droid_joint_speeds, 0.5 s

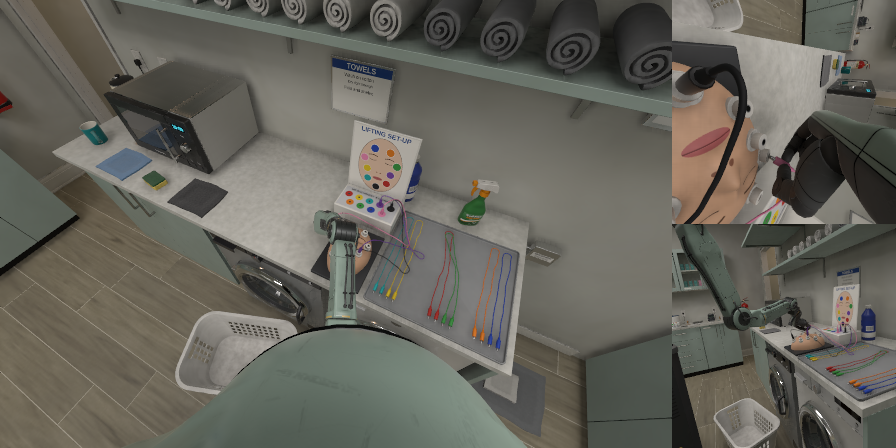R joints -5 12 88 16 -53 -98, 722 71 101, 70 -35 -62, 24 94 -26, 0, tips 23 44 128, 25 67 131, 8 54 76, -13 51 68. Torso joints 839. Base. Camera 104 8 911, 60 7 -80, 11 -99 0

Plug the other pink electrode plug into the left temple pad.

[0.01, -0.04, 0.03, 0.01, 0.01, -0.02, 1.00, 0.000, 0.000, 0.000, 0.000, 0.000, 0.000, 0.000, 0.000, 0.000, 0.000, 0.000, 0.000, 0.000, 0.000, 0.000, 0.000]
